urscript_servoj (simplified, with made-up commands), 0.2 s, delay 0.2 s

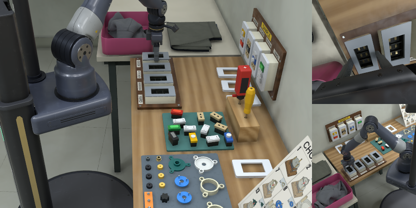R joints -26 51 83 0 46 49, 497 210 60, -1 0 -100, -41 -91 0, 69. Torso joints 533. Base. Camera -271 -1237 943, 38 72 -58, 89 -46 2
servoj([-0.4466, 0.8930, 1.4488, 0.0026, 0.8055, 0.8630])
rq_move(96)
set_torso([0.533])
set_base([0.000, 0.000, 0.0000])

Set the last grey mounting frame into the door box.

servoj([-0.4457, 0.8970, 1.4502, 0.0046, 0.7983, 0.8534])
rq_move(61)
set_base([0.000, 0.000, -0.0001])
